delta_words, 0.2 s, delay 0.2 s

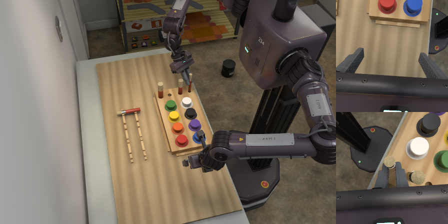R 107 1097 1059, 39 83 -41, -73 1 -69, 13. L 125 1058 603, -11 88 47, 97 0 24, 110. Base. Camera 1204, 0 78 62, 100 0 0

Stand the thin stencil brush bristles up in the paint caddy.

R down 17 near 1 close 13 L right 0 B500500500
